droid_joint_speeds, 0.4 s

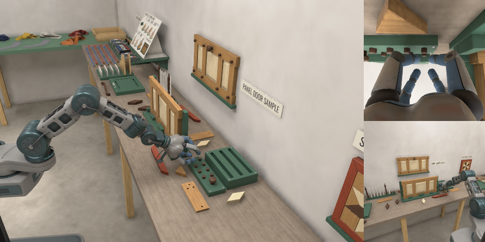R joints 15 -17 46 90 -11 -10 -55, 864 39 71, 79 21 -57, 21 79 58, 35, tips 0 -27 158, 27 0 157, 0 27 157, -27 0 157. Torso joints 594. Base. Camera 670 -1103 888, 10 87 -49, 99 -11 2

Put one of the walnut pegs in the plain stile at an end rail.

[0.00, 0.00, 0.07, -0.02, 0.00, -0.05, -0.01, 0.78, 0.000, 0.000, 0.000, 0.000, 0.000, 0.000, 0.000, 0.000, 0.000, 0.000, 0.000, 0.000, 0.000, 0.000, 0.000, 0.000]
